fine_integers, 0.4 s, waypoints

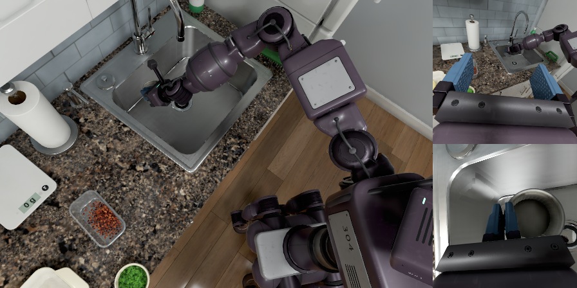R 622 -620 905, 63 -41 -66, -66 -73 -18, 6. L 508 87 1338, 28 -96 -7, -96 -28 1, 94. Camera 574 -70 1802, -18 -34 -92, -98 15 14
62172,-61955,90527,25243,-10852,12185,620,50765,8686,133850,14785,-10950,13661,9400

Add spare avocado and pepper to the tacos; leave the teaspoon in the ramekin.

61986,-62106,83103,24564,-8754,11381,0,50779,8678,133820,14782,-10944,13655,9400
